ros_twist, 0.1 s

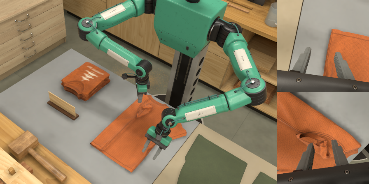R 454 -12 97, 3 0 -100, -74 -67 -2, 37. L 717 234 101, 45 -9 -89, 1 -99 11, 50. Base. Camera 1434 567 1304, -60 -36 -72, -58 81 8

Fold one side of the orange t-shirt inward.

right_twist: {linear: {x: -0.074, y: 0.093, z: -0.106}, angular: {x: 0.02, y: 0.07, z: -0.27}}
right_gripper: {position: 0.037}
left_twist: {linear: {x: 0.131, y: -0.118, z: -0.086}, angular: {x: 0.05, y: -0.08, z: 0.01}}
left_gripper: {position: 0.049}
cmd_vel: {linear: {x: 0.000, y: 0.000}, angular: {z: 0.00}}
